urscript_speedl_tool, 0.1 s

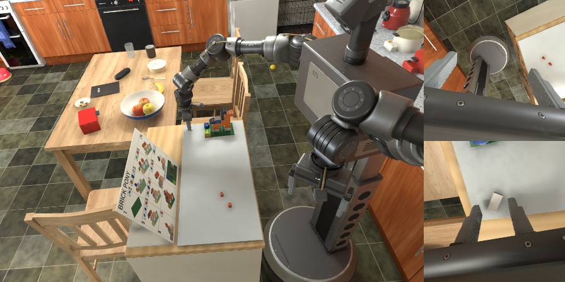R -210 1037 1206, 0 100 0, 12 0 -99, 42. L 204 616 409, 0 100 0, -82 0 57, 110. Base. Camera 1078, -6 69 72, 100 8 0

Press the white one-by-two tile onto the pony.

speedl(in_tool([-0.001, 0.000, -0.011, 0.00, 0.00, -0.68]), a=5) # right
rq_move(158) # right
speedl(in_tool([0.000, 0.000, 0.000, 0.00, 0.00, 0.00]), a=5) # left
rq_move(0) # left
set_base([0.000, 0.000, 0.00])
